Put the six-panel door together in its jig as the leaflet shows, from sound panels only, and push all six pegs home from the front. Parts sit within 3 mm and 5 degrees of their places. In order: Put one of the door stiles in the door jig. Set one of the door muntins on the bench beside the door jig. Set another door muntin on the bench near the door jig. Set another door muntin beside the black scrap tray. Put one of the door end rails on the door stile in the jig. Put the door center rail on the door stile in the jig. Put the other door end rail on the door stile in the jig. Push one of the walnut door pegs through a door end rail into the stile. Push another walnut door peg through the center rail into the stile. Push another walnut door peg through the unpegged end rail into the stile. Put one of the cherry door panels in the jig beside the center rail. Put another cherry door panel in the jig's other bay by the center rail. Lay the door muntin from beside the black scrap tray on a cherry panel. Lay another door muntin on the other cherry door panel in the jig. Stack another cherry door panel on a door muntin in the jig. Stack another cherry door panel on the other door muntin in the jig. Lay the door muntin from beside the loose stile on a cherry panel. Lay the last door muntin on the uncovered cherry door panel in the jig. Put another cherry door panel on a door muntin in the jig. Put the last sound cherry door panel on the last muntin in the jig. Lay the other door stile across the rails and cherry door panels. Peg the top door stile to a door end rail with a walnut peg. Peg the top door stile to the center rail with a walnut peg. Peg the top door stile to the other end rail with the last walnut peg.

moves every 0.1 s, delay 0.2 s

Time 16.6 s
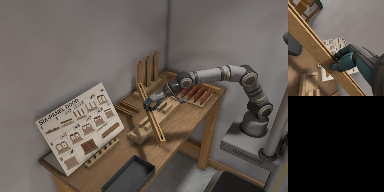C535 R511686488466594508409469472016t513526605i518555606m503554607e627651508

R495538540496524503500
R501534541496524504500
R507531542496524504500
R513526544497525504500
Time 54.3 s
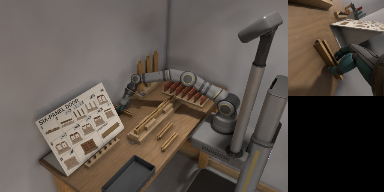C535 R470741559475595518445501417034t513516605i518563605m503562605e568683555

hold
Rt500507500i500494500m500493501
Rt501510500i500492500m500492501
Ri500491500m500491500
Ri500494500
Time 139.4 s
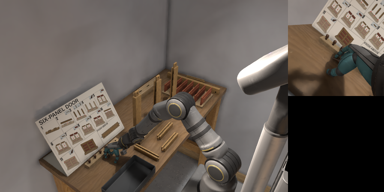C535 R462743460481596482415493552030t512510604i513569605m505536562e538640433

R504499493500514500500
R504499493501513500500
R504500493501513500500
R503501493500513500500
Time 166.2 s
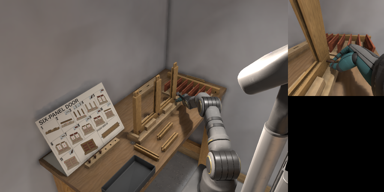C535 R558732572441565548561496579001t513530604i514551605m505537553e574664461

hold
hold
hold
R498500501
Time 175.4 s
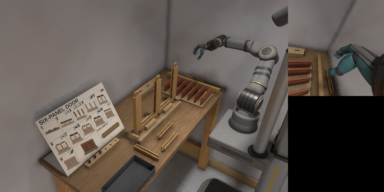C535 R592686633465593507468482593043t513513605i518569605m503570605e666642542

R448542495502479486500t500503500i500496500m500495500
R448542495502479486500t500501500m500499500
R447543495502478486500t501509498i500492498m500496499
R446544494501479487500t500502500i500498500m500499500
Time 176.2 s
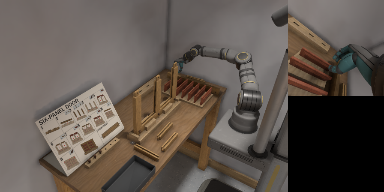C535 R563711631491600499429494570023t513522604i517557605m503559605e643658560

R482521497501494496500
R491513499
hold
hold
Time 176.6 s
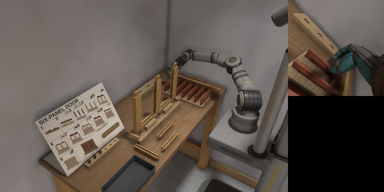C535 R552721629500600499419500559027t512519605i517559605m503560605e632665563

R499501500
hold
hold
R502507500t500503500i500498500m500498500
R503514500t501505499m500499500
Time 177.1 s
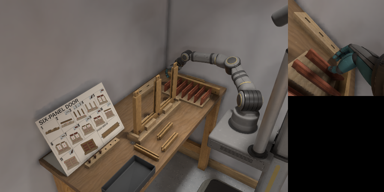C535 R551723629500600500419500559028t512519605i517559605m503560605e631666563

R503519500t501510498i500494499m500497500
R502519500t500501500i500499500m500500501
R501514500t500505499i500496499m500498500
Rt500496501i500502500m500499500
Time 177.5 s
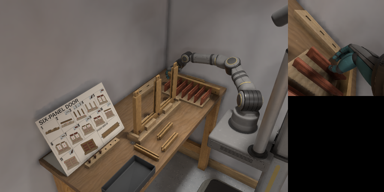C535 R552726629500600500419500559021t513524604i517557605m503558605e631667563

hold
hold
hold
hold
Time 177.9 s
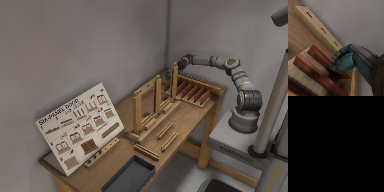C535 R552729629500600500419500559020t513524604i517556605m503557605e631669564

hold
hold
R500499501
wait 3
Rt500506500i500493500m500494500
Rt500508500m500492500
Ri500493500m500492500
Ri500494500m500494500
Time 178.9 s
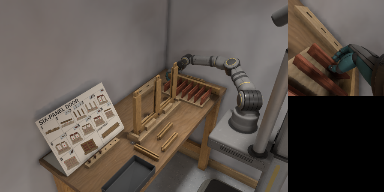C535 R552729630500600500419500559020t513523605i517556605m503556605e631669564

hold
Rt500502500
Rt500503500m500497499
Rt500505499i500498500m500497499
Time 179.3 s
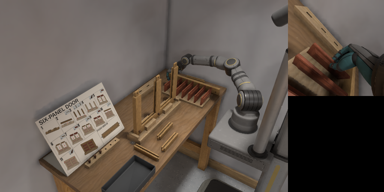C535 R552729630500600500419500559006t513529605i518548605m503548606e631669564

Rt500506498m500496498
Rt500507498i501497499
Rt500508498i501496499
Rt500508497i500496498
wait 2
R501492500e502500501
R501484500
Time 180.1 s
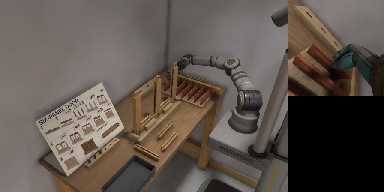C535 R552729630500600500419500559004t513530605i518547605m503547605e631669564

R501474500
R500469499
R500470499
R500475499
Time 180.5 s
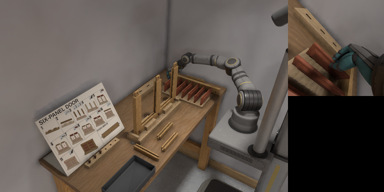C535 R552727630500600500419500559004t513530604i518547605m503547605e632668564

R500483500
hold
hold
hold
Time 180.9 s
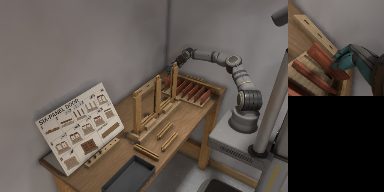C535 R552718630500600500419500559004t513530604i518547605m503547605e632664563

hold
hold
R500490495
R500479489
R498464480
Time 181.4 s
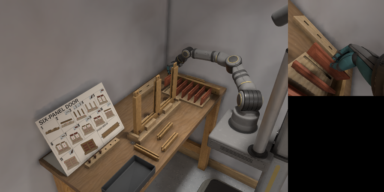C535 R552717630500600500419500559004t513530604i518547605m503547605e632664563

R495453471e510471490
R492445464
R489442458
R487441454
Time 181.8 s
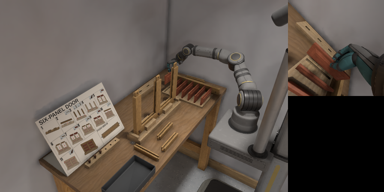C535 R552708625500600500419500559004t513530604i518547605m503547605e634658561

R484442451
R482444449
R481446448e495472479
R479448446500499500500
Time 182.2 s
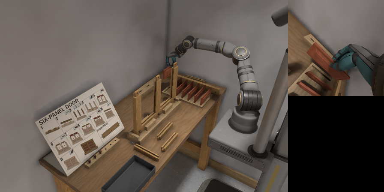C535 R548690611500600500419500559004t513530604i518547605m503547605e636646555

R478451445
R477453443
R476455442500499500500
R474457440500499501500e485481478
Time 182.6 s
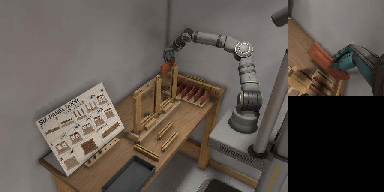C535 R541674595500600500419499559004t513531604i518547605m503547605e634638548

R474460440e483484478
R473463438e481486478
R472466437501499501500e478487477
R471469435e476489477
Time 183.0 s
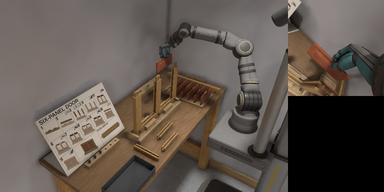C535 R533660577499600501419499558004t513531604i518547605m503547605e630631541

R471473434e474491477
R471478433e472494477
R471482432500499501500e471497477
R471488431e470499477
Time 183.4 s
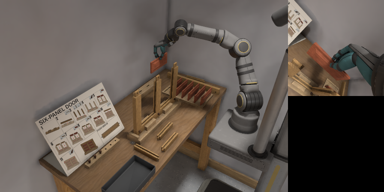C535 R524651557498600502418498558004t513531604i518547605m503547605e622627534

R472494432e470501477
R476502438500500501500e474502480
R480507447e479503483
R486511462e486503489
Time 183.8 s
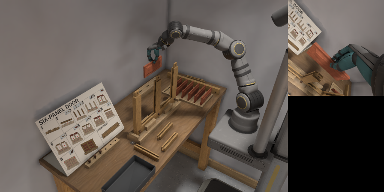C535 R515646536498600502418497557004t513530604i518547605m503547605e613627527

R492511476e492502494
R496509488
hold
hold
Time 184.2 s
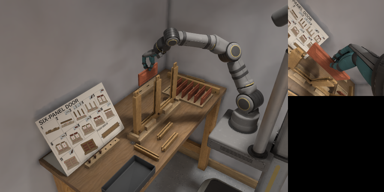C535 R509649522497600502418497557004t513530604i518547605m503547605e607627522

hold
hold
hold
hold
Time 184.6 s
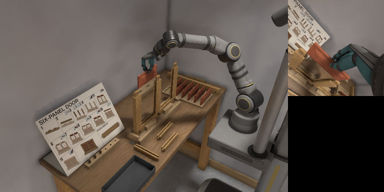C535 R509650520497600502418496557004t513530604i518547605m503547605e607628522

hold
R501499502
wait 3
R501504501501499501500
R501510502
R501517502
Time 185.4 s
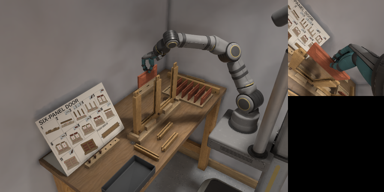C535 R509650521497600502418496557004t513530604i518547605m503547605e607628522

R501521502
R501521501
R501518501
R501515501
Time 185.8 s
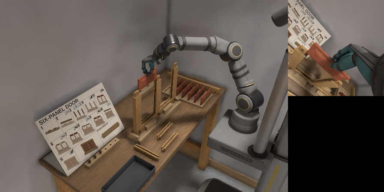C535 R509656521496600503418495556004t513531604i518547605m503547605e609627523

R501513501
R500509501
hold
hold
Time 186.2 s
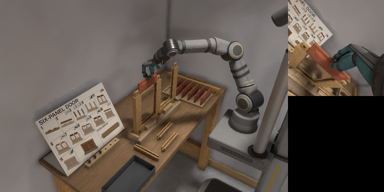C535 R509661521496600503417495556004t513531604i518547605m503547605e610627524

hold
hold
R501508501
R501519501
R501533501e501502506
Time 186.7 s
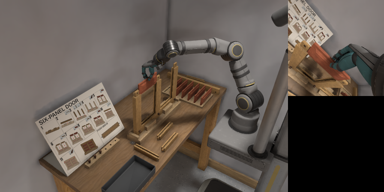C535 R509662521496600503417495556004t513531604i518547605m503547605e610627524

R501543501e500503507
R500550501e498504508
R500553500e496505506
R501555500e494506506
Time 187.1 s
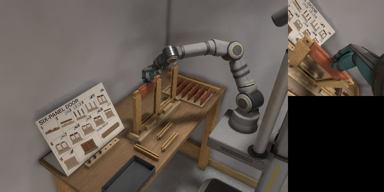C535 R509670521496600503418495556004t513531604i518547605m503547605e610627525

R501556501e492507506
R501556501e490508506
R501555500e488510506
R501553500
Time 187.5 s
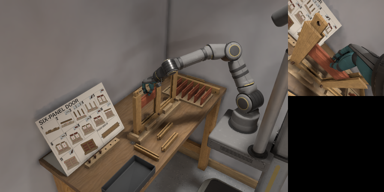C535 R509685521496600503418495556004t513530604i518547605m503547605e609629527

R501549500
R501540500
R501532500
R501523501
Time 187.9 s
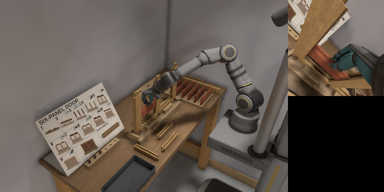C535 R509704521496600503418495556004t513530604i518547605m503547605e605632529

R501518501
hold
hold
hold
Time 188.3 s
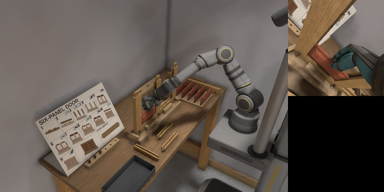C535 R509712521496600503417495556004t513530604i518547605m503547605e602634529

R500500501
hold
hold
Rt499500500i499500500m501500500
